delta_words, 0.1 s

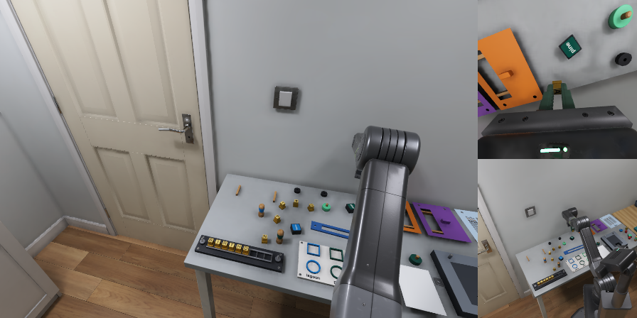R 509 653 709, 3 100 4, -88 0 47, 14. Base. Camera 1507, 0 57 82, 100 0 0

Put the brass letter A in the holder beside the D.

R left 14 up 42 near 7 cw 3 close 14 B500500500
